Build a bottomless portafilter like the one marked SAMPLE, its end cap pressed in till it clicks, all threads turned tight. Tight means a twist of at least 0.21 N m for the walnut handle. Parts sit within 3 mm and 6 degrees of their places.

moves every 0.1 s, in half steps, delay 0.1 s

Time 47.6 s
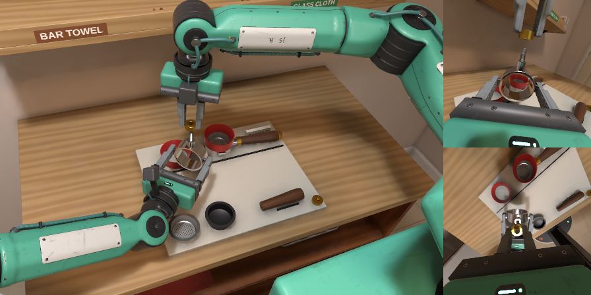C547 R493638389499600497599501485023e587584395 L494660391535500594594500465081e409617290

hold
R506498500
hold
hold
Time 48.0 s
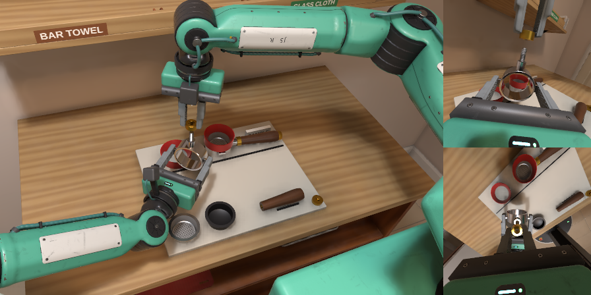C547 R493638389499600497599501485023e587584396 L494660391535500594594500465081e409617290

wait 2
R501500499
R503504497
R504508498
R504508498
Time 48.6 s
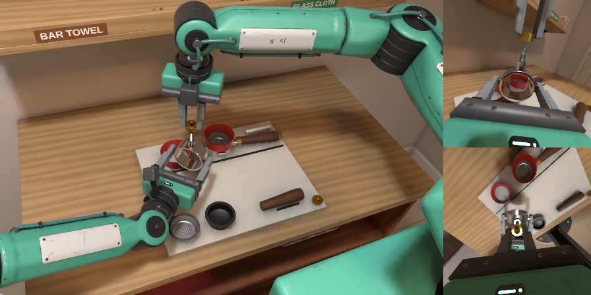C547 R493640389499600498599501485023e587584396 L494660391535500594594500465081e409617290

R501508499
R501508499
R503508497
R504508498
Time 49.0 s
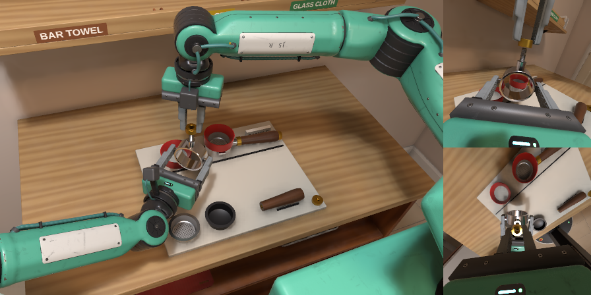C547 R493642389499600497599501485023e587586396 L494660391535500594594500465081e409617290

R503508500
R503508500
R503508497
R503508497
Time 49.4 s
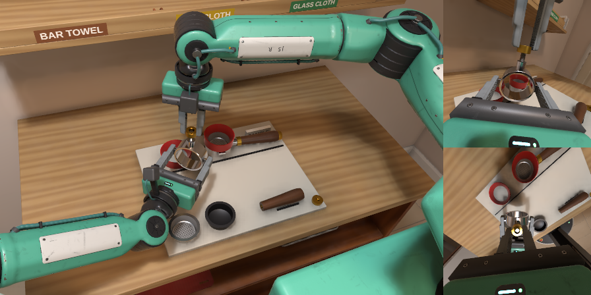C547 R493644389499600497599501485023e587587396 L494660391535500594594500465081e409617290

R504508498
R504508498
R501508499
R501506499
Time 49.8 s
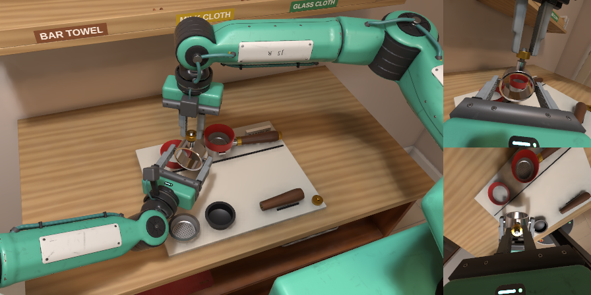C547 R493647389499600497599501485023e587588396 L494660391535500594594500465081e409617290

R503504497
R503502497501502501521
hold
R503498500500500500500
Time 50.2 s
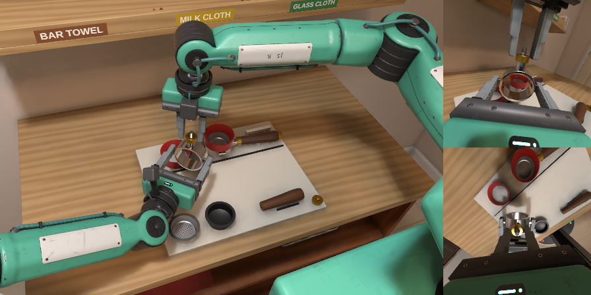C547 R493648389499600498599501484044e587588397 L494660391535500594594500465081e409617290

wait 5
R503498497
hold
hold
hold
R503486497e500488497
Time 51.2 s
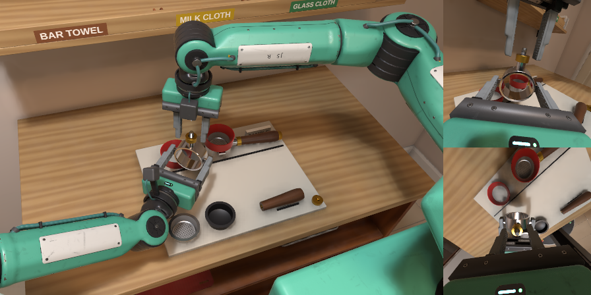C547 R493648389499600498599501485044e587588397 L494660391535500594594500465081e409617290

R504474498
R508458497500502500500
R518448495500508500500
R540454488503518497500
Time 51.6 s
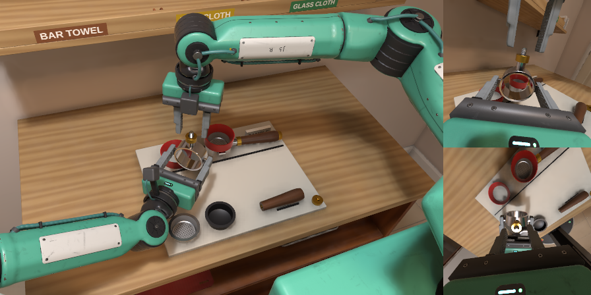C547 R494640388499600498598501482044e589583396 L494660391535500594594500465081e409617290

R563470484503528494500
R585500477504538493500
R602528474507546490506
R608548473508550488500
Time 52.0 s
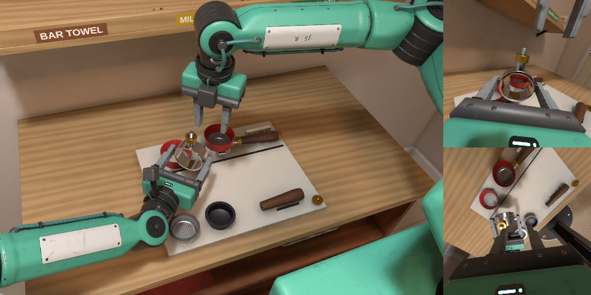C547 R509638385503600501591497459047e602579398 L494660391535500593593500465081e409617290

R605562474509550490500
R599572474510552492500e557508508
R594580474510552492500e546512506
R578586479511548491500
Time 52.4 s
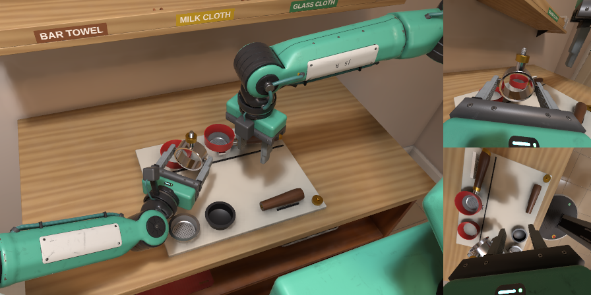C547 R531653379511599505569496427050e615580400 L494660391535500594594500465081e409617290

R564592483512546492500
R546586488510538495500
R528570493507528495500
R517548496506516497500 L503496500503500500500
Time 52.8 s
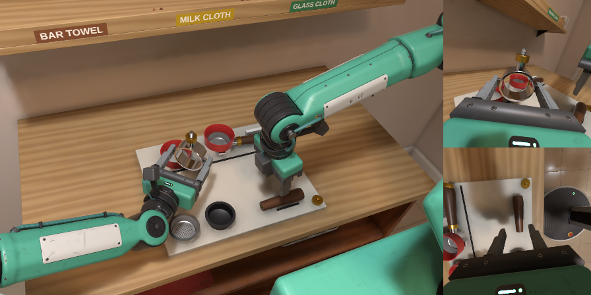C547 R544672376518598508542499409050e616588402 L494660391535500594594500465081e409617290

R506526497503506500500
R503508497500502500500
hold
R501498499
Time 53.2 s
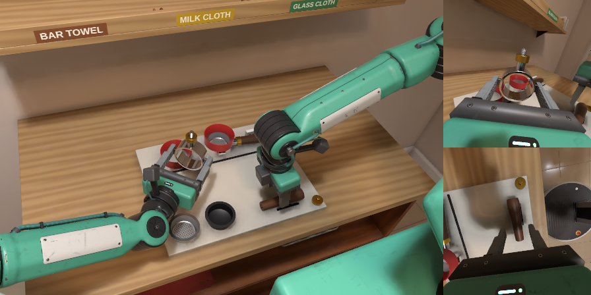C547 R545677376520598508537500407050e616590402 L494660392535500594594500465081e409618290

hold
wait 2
R501504499
R500510497
R499518499
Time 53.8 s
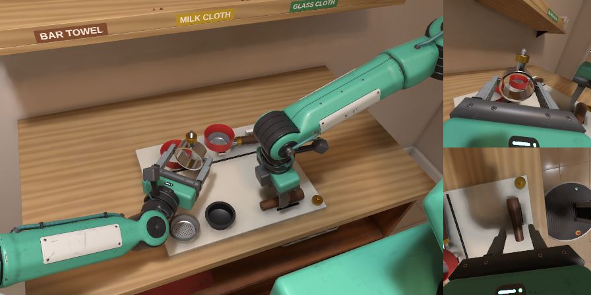C547 R545679375520598508537500407050e615590402 L494660392535500594594500465081e409618290

R500526500
R501530499
R501528499 L503498497
R501522499e492510500
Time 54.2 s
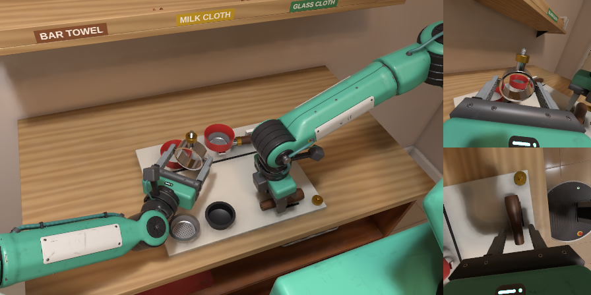C547 R544685376520598508537500407050e613594403 L494660392535500594594500465081e409618290

R503514500 Le502494507
R503504500
hold
hold
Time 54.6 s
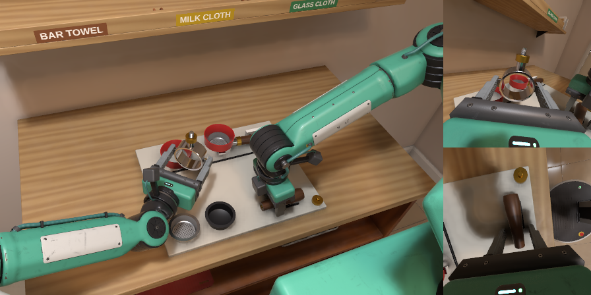C547 R544687376520598508537500407050e613595403 L494660391535499594594500465081e410617290

R501498499500500500460
R501498499500500500460
R501498499501500501462
hold
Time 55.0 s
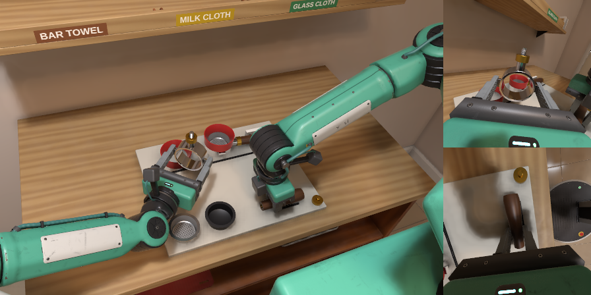C547 R544687376519598508537501407025e613595403 L494661391535500594594500465081e410617290

hold
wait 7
R501490499497500503500
R501478499496502507500
R503460497493502520500
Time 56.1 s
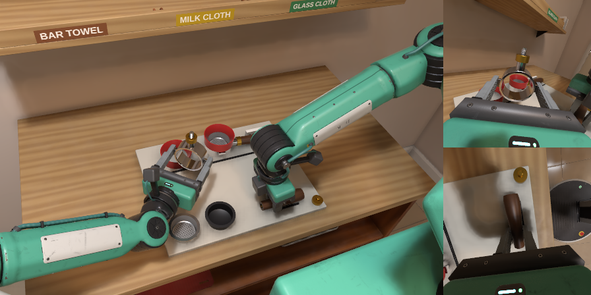C547 R544686376518598507537500407025e615594403 L494661391535500593594500465081e410617290

R504446496486502539500
R514436496480506558500
R524432497477510571500e696524465
R535434500480514576500e706530439 L503496500
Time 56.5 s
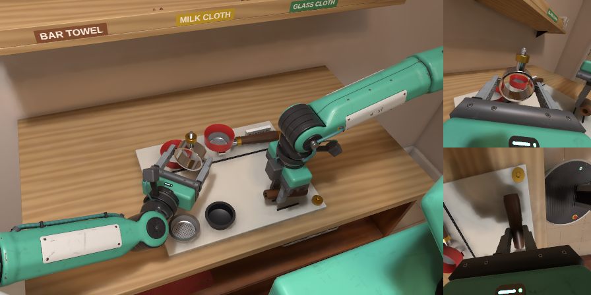C547 R546674375484599496533501406025e648596399 L494661391536499593593500464081e410617290

R543440501484518577500e701544412
R550450505488524576500e687556389
R559458510492530574500
R554470511496532564500
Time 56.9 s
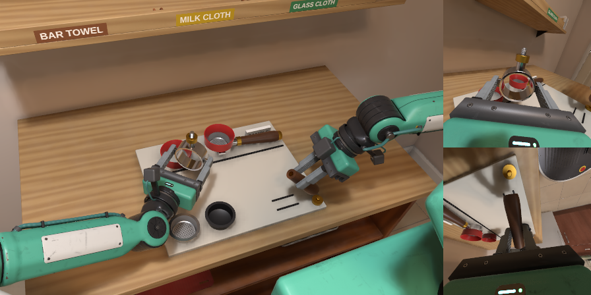C547 R556661376431572493516506401025e690606375 L494660392535500593593500465081e410617290

R541486508498528550500
R531496507498524541500
R529500510498524538500
R520500505500516527500
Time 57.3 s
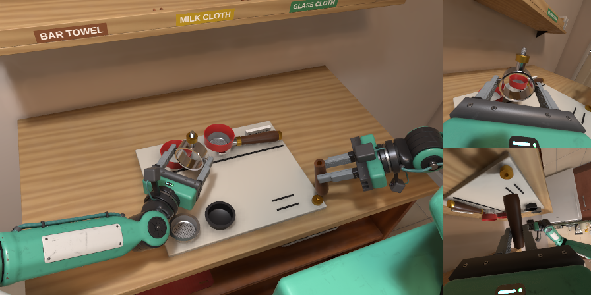C547 R565658379409541510492505400025e704611356 L494660392535500594594500465081e410617290

R508500500499506513500
R503502500500504506500e504518490
R503502500500504506500
R503502497500504506500
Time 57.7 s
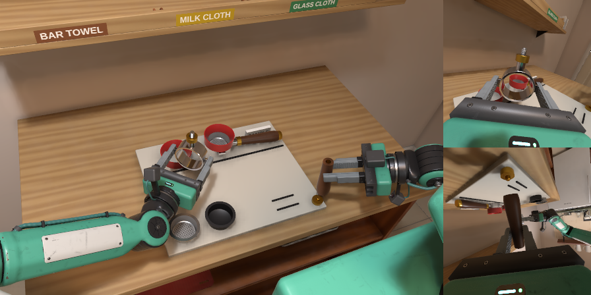C547 R568659379406531515486503401025e706614353 L495661392535500593593500465081e410617290

R500500497500504506500
R500502497500504506500
R501502499502506507500
R506502500502506507500
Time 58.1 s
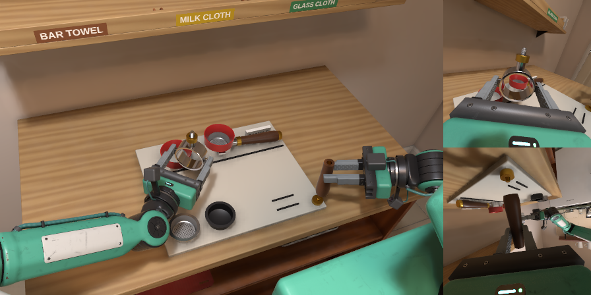C547 R568659380405528517484503401025e707619350 L495660392535500593593500465081e410617290

R508502500499506507500
R506502497499504507500
R503502497500502506500
R503502500500504506500
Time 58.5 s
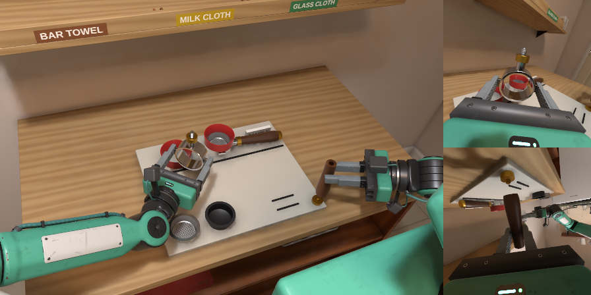C547 R569660380405523520480502402025e708624346 L495660392535500594594500465081e410617290

R506502500500506506500
R507506498500506508500
R507510498500504508500
R504508498500504506500
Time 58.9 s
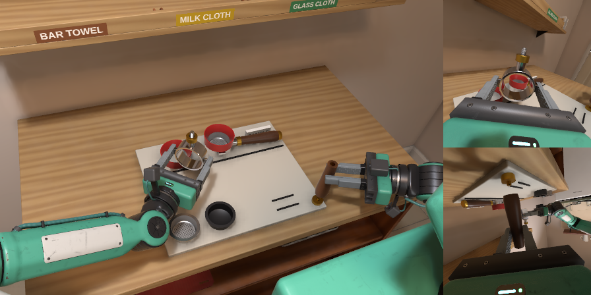C547 R570662380404518523476500403025e709631341 L495660392535500593593500465081e410617290

hold
hold
hold
hold
